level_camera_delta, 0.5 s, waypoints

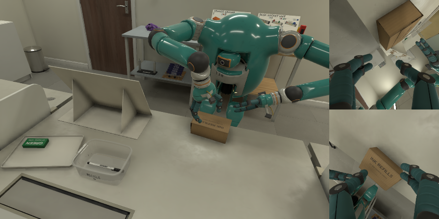R 196 452 655, 31 95 8, -91 32 -27, 74, tips 0 -46 146, 12 45 147, -12 45 147. L 363 492 775, -92 38 9, -32 -62 -71, 52, tips 0 35 145, 12 -34 147, -12 -34 146. Base. Camera 1345, 2 56 83, 100 -4 0

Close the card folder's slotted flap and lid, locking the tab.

R500501500500500500501i500500500m500500500 L511492503500500500501t500500500i500500500m500500500 B500500500
